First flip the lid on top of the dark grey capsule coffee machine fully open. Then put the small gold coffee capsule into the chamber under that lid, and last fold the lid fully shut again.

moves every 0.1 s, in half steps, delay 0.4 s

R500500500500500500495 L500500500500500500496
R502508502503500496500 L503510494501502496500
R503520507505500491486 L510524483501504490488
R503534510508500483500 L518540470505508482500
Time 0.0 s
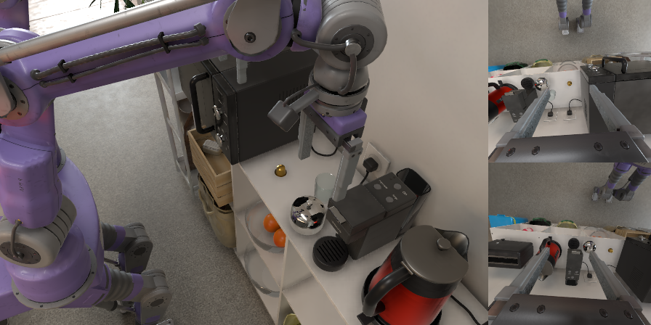C548 R528614349500600500455500589080e428571357 L493622428500600500455500589080e391572435

R506548513512500475489 L526558459506510475491
R508558515514500472500 L531568450506514471500
R508562517516500470489 L534572446507514469491
R509562520516500470500 L534572446505514468500
R509562520514500470490 L534572446505514468491
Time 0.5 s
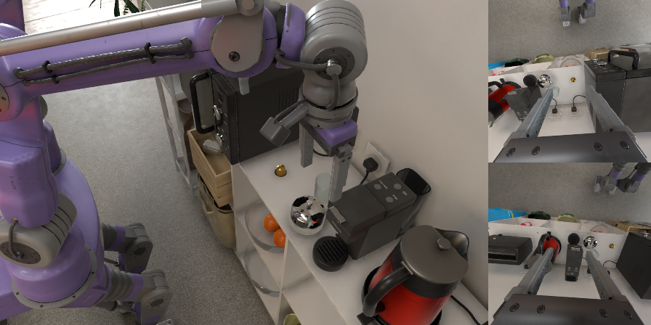C548 R529621351513599506454500589055e419569358 L497630422513599503460503591059e386571435

R509562520515500468500 L534572446507514469500
R509562520517500468489 L534572446507514467491
R510560518516500470500 L534572446505516466500
R508560517516498470490 L534570444505516468491
R507560519516498470500 L532570444506514469500
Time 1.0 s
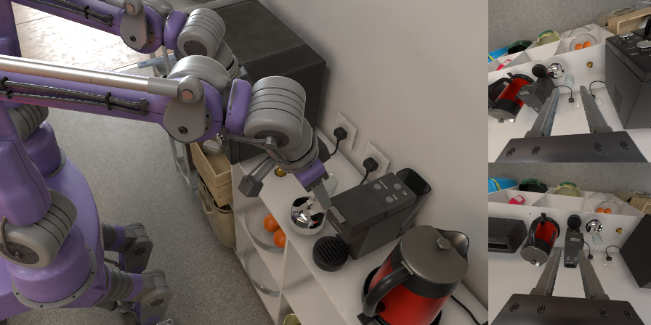C548 R531639356541589520455500589034e404567360 L506651407543590505474507596041e383570434

R510560518516500470494 L532570444506514469491
R512562518515500468500 L532570446507514469500
R515564520515500468495 L534570444507514469494
R521566521516500472500 L538572445506514471500
R525568520514500474500 L544572448504514472500
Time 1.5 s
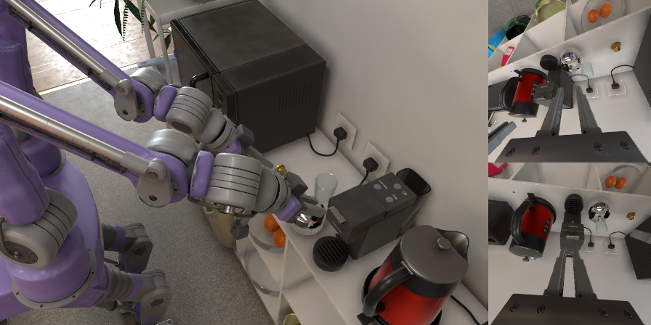C548 R534655361564569534454500589003e404567360 L516671392569572502491507599014e394574428

R524560518511500479500 L551572457503510476500
R518542513508500487500 L558568464505508482494
R511524508503498492500 L561562470504506488500
L563556481501504492500
R500502500500500500500 L554544488501504494500
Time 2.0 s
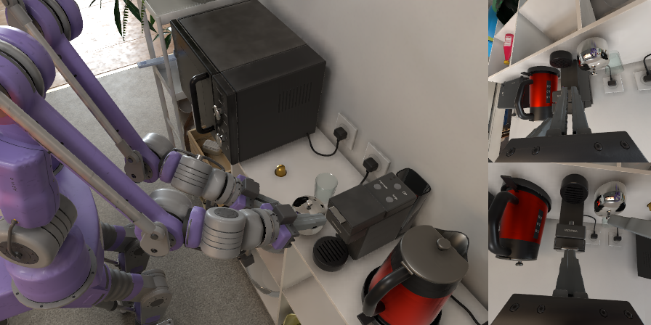C548 R539673367580544541454500589000e430572356 L527691377586550495504502600006e416590415

R500500500 L541530494500502498500
L525516497
hold
L500500500
hold
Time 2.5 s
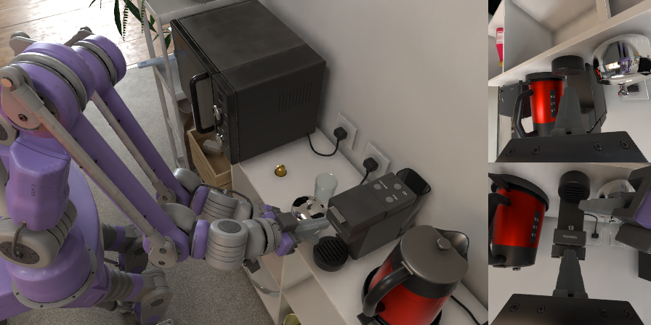C548 R541676368581540542454500589000e437575355 L543704372590544493508500600000e429607409

L500500500
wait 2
R508504503 L506508499
R521510509500502500500 L519522497
R525512512 L523530497500502500500
R521508509 L520532499
R517504507 L512528498
R513500506 L504522499
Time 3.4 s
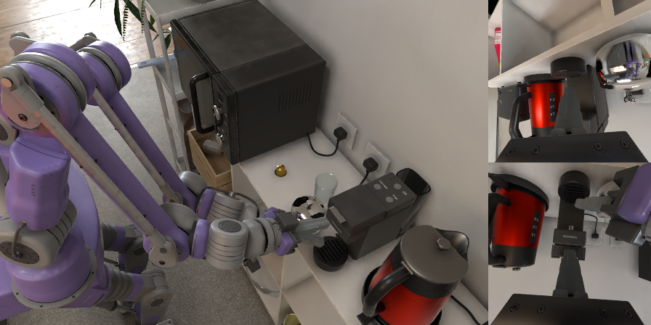C548 R542677368581541542454500589000e438576355 L545706372590544493508500600000e431610408

R507496505500500502500 L500514500
R504492503499502506500
R502490500497500508500
R502484498497500506500
R504478499497502506500 L502514502
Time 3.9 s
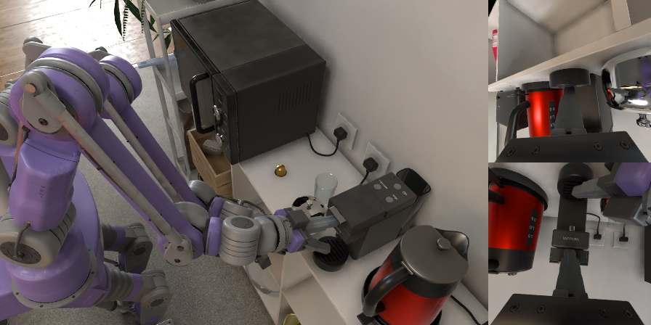C548 R547678370582541541455500589000e441577355 L548713371590543492509500600000e434616407

R504474499497502506500
R504468501497500506500
R504478501495500509500 L502514502
R506474501492500517500
R510464503488500525500
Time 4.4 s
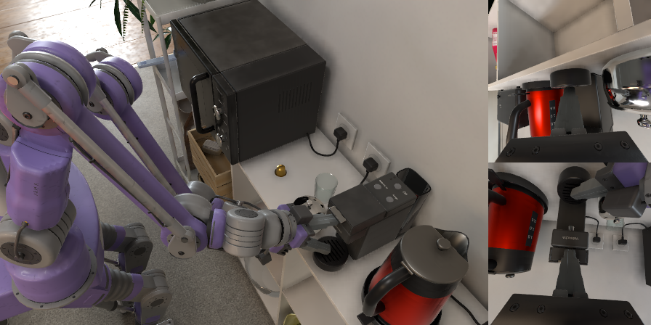C548 R547676370578549539455500589000e434574356 L548713371590542491509500600000e434616407

R513458506488500529500
R519456509486500530500
R525460510484500530500
R529462512486500530500
R532466515486500530500
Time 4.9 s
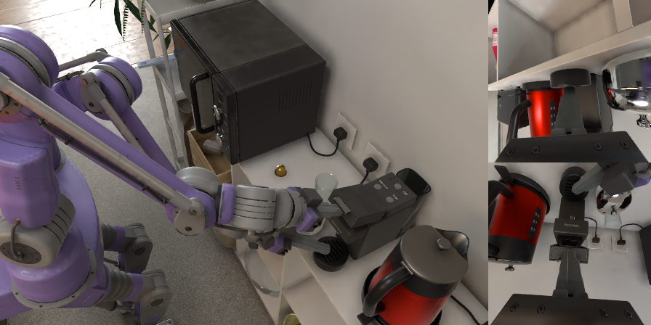C548 R548667371569564535455500589000e422570358 L548713371590542491510500600000e434616407

R534470515486500530500
R536474515486500530500
R538476518484500530500
R540482518484500530500
R540486520486500528500
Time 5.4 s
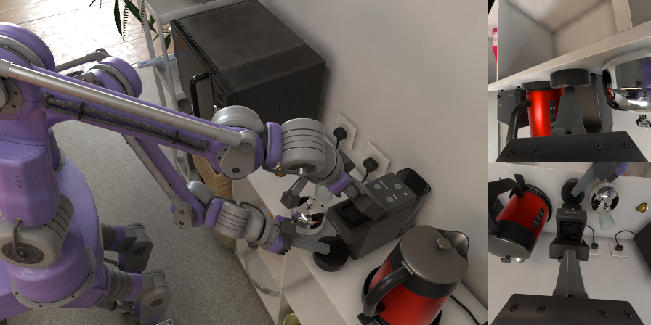C548 R554656374546585524455500589000e429572359 L548713371590542491510500600000e434616407

R536492517488500525500
R530498514491500521500
R527500510492500517500
R521500507494500513500
R513502506497500508500
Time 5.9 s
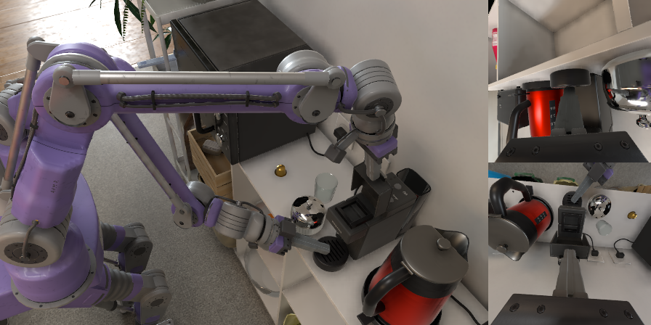C548 R564650379520597510455500589000e451584362 L548713371590542491510500600000e434616407

hold
hold
hold
hold
R504500499 L502512502
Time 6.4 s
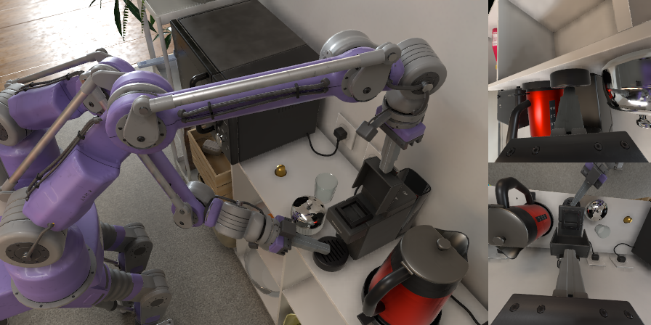C548 R569649382507600504455500589000e463594364 L548713371590542491510500600000e434616407

R498484498 L493498503
R488468502500498500512 L483480504
R466468525500498498500 L471458502
R444478555500500498527 L459446504500498502500
R433488575500500498500 L441442506
R432496583503500496524 L426444508500498500510
